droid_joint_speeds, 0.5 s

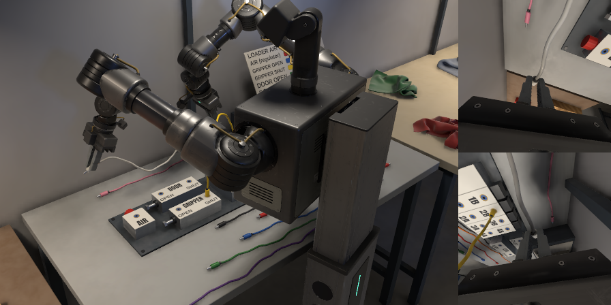R joints 118 6 -131 100 -73 25 -83, 506 -208 184, -7 -37 -92, 97 -25 2, 12. L joints 113 11 -131 85 -74 9 -120, 617 252 185, 17 36 -91, -98 18 -11, 12. Torso joints 730. Base. Camera -474 985 1002, 52 -68 -53, -79 -61 0

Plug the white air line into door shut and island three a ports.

[0.33, 0.37, 0.34, 0.04, 0.11, 0.21, -0.04, 1.00, 0.30, 0.33, 0.28, -0.11, 0.00, 0.48, -0.08, 1.00, 0.000, 0.000, 0.000, 0.000]
